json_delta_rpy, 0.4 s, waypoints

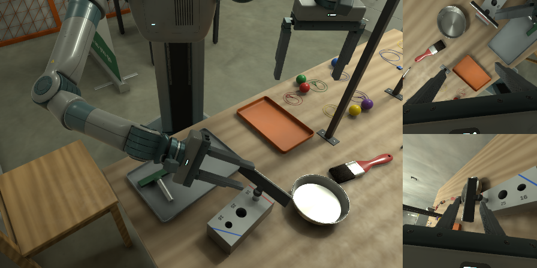R 684 208 124, 8 92 -37, 36 -37 -85, 52. L 531 350 322, 0 0 -100, 0 -100 0, 128. Camera 1106 98 721, -69 1 -73, 0 100 1

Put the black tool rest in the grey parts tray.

{"right": {"position": {"x": -8.5, "y": 26.7, "z": -15.8}, "rotation": {"roll": 0.0, "pitch": 0.0, "yaw": -0.1}}, "left": {"position": {"x": 0.1, "y": 0.2, "z": -0.1}, "rotation": {"roll": 0.0, "pitch": -0.1, "yaw": 0.0}}}
